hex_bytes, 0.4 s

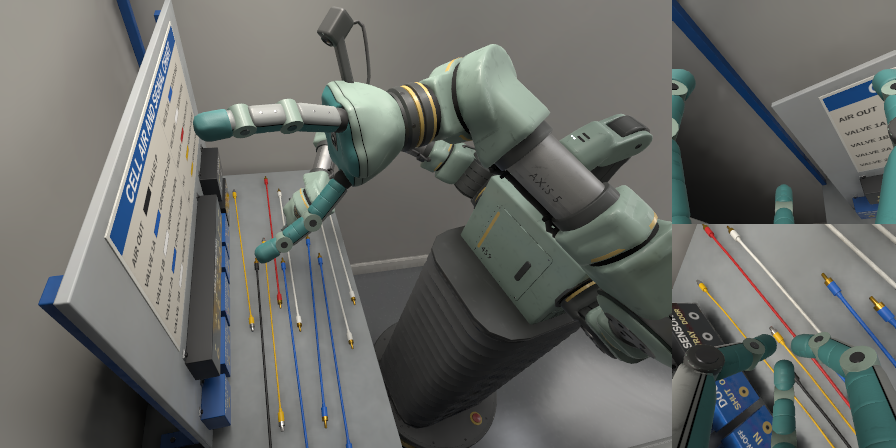R -57 706 648, -22 82 53, 31 57 -76, 15, tips 0 -16 147, 13 8 147, -13 8 147. L -70 197 237, -92 17 -34, -35 0 94, 142, tips 0 82 147, 71 -41 147, -71 -41 147. Base. Camera 1732, 6 74 67, 100 -8 0

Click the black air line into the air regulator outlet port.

4D3AD38849348BF814E408008008008008008008008008007FF7F7805800800800000800800800800800800800800800800800800
